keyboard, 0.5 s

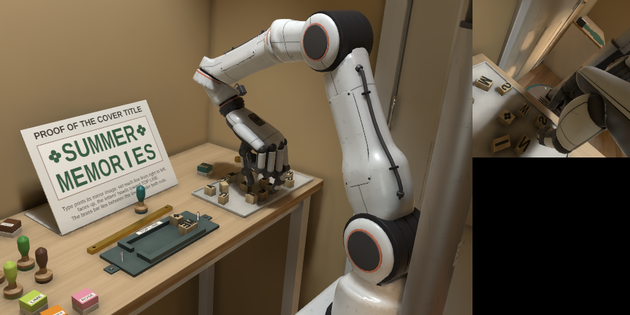R 91 516 1132, 3 100 -3, 87 -4 -50, 28, tips 22 32 177, 21 102 178, 9 61 105, -14 57 94, -31 55 84. Base. Camera 571, 2 37 93, 100 -5 0

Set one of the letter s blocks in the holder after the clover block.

> f15 w1 e1 x14 thumb 0 10 0 index 0 -10 0
